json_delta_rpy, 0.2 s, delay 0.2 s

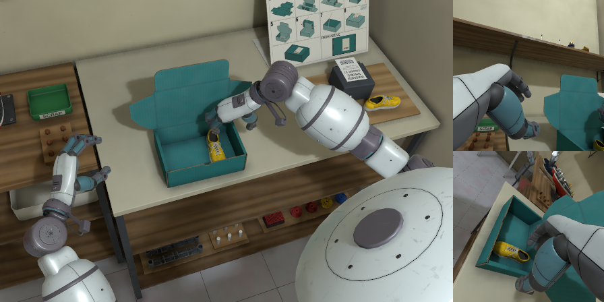R 786 -108 938, 23 -15 -96, 29 95 -8, 78, tips 21 9 153, 30 108 155, 6 107 155. L 753 288 995, 55 -72 -42, -70 -11 -71, 61, tips 21 -18 153, 30 -99 155, 6 -99 155. Base. Camera -12 283 1995, 54 -26 -80, -35 -94 7

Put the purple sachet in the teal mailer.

{"right": {"position": {"x": 8.6, "y": -51.5, "z": 2.2}, "rotation": {"roll": 1.5, "pitch": 1.6, "yaw": -9.7}}}
